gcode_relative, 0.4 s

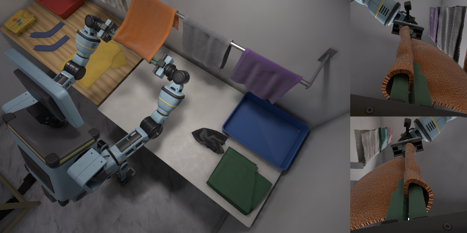R 657 -107 415, -2 100 0, -97 -2 -26, 4. L 658 95 416, 2 -100 0, 97 1 26, 4. Base. Camera 255 -642 1267, 25 25 -94, 61 -79 -5

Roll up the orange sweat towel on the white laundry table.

T1 G91 G1 X0.0 Y0.3 Z-0.4 A0.4 B-25.8 C0.1 S5.7
T2 G91 G1 X0.0 Y-0.3 Z0.2 A0.4 B-25.7 C-0.1 S5.4
